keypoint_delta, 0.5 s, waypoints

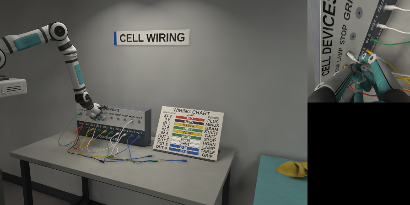R -363 466 1698, 30 71 64, -78 57 -26, 21, tips 0 29 98, 13 -4 147, -7 -11 122, -8 11 146, -26 -8 109. Base. Camera 643, 0 20 98, 100 -1 0

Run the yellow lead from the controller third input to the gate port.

R499498500504499501497505498t500499502i500500500m498498496r500501500l500500500 B500500500
